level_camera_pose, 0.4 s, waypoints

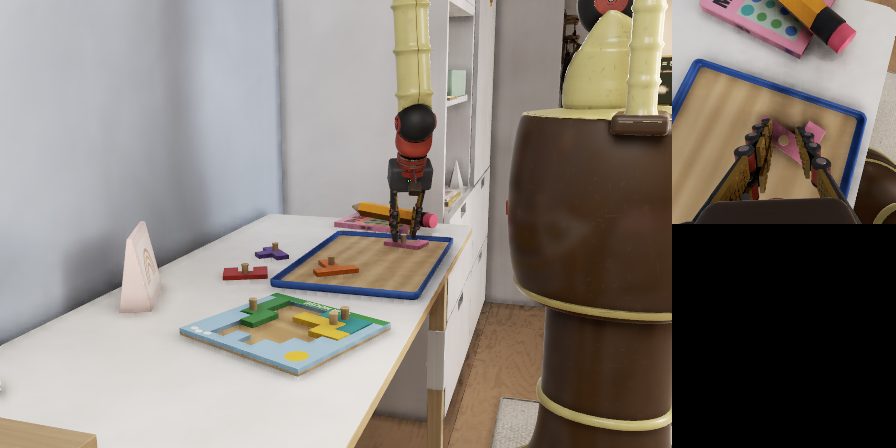R 154 354 1542, -4 91 41, 100 1 7, 30. Camera 400, 0 22 98, 100 1 0
R539589635496591541600501507030

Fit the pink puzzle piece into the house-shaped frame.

R539589635496591541600501507007
